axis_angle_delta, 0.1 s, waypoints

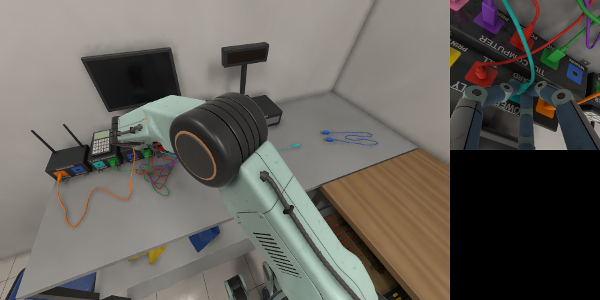R 656 301 113, 69 -1 -72, 1 100 -1, 4, tips 0 -16 145, 7 4 146, -2 4 144. Base. Head -21 47. Camera 55 182 603, 64 -24 -73, -35 -94 0

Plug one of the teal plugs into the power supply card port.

position: 0.7 -0.3 0.0; rotation: 0.27 -0.83 0.49 1.1; gripper: 2.9; thumb: 0.0 2.6 -1.5; index: -3.3 -1.9 -3.1; middle: 2.8 -1.9 -3.0
base: 0.0 0.0 0.0
head: 0.6 0.0
